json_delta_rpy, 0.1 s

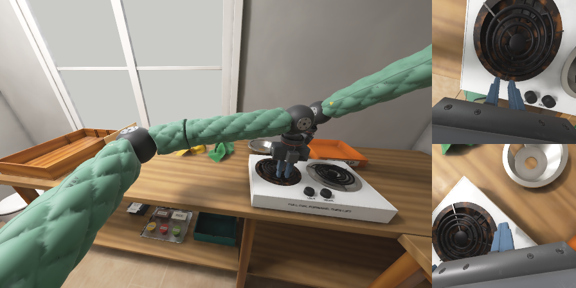R 621 -528 118, 30 17 -94, 51 -86 0, 0. L 485 -389 117, 0 0 -100, -38 -92 0, 18. Base. Camera 147 -33 461, 85 -25 -46, -28 -96 0

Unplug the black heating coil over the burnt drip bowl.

{"left": {"position": {"x": 0.3, "y": 0.1, "z": -0.2}}}
